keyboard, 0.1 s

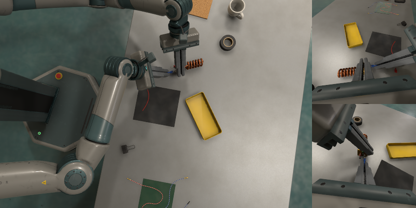R 33 879 200, 58 80 12, 21 0 -98, 4. L 92 862 199, 10 78 -62, -97 -7 -25, 5. Camera 906, 0 100 9, 100 0 0

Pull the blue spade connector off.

R> s3 q3 x4 L> x5
